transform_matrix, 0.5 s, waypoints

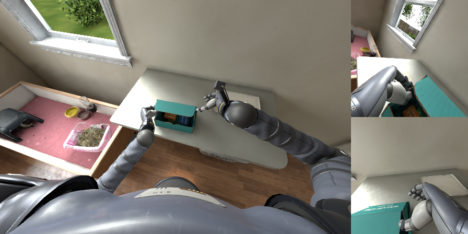R 479 -91 1066, 29 61 -74, 87 -49 -5, 69, tips 15 5 125, 21 89 125, 4 89 125, -12 89 122, -27 88 109. L 513 143 967, 79 -45 -42, -49 -87 0, 0, tips 17 -36 125, 21 -51 126, 5 -50 124, -12 -46 121, -27 -48 110. Base. Head 5 56. Camera 120 5 1482, 55 5 -83, 8 -100 0
right matrix: 0.392 0.872 0.291 0.479 0.630 -0.486 0.605 -0.091 0.670 -0.054 -0.741 1.066; gripper: 0.069; thumb: 0.015 0.005 0.125; index: 0.021 0.089 0.125; middle: 0.004 0.089 0.125; ring: -0.012 0.089 0.122; little: -0.027 0.088 0.109
left matrix: 0.362 -0.495 0.790 0.513 -0.211 -0.869 -0.448 0.143 0.908 -0.004 -0.419 0.967; gripper: 0.000; thumb: 0.017 -0.036 0.125; index: 0.021 -0.051 0.126; middle: 0.005 -0.050 0.124; ring: -0.012 -0.046 0.121; little: -0.027 -0.048 0.110
base: 0.000 0.000 0.000
head: 0.084 0.984

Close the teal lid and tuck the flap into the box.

right matrix: 0.244 0.951 -0.192 0.509 0.913 -0.158 0.376 -0.013 0.327 -0.267 -0.907 1.100; little: -0.027 0.091 0.108
left matrix: 0.368 -0.501 0.784 0.513 -0.214 -0.866 -0.452 0.143 0.905 -0.002 -0.426 0.964; thumb: 0.017 -0.049 0.121; index: 0.021 -0.044 0.123; middle: 0.005 -0.047 0.122; ring: -0.012 -0.045 0.121
head: 0.085 0.983
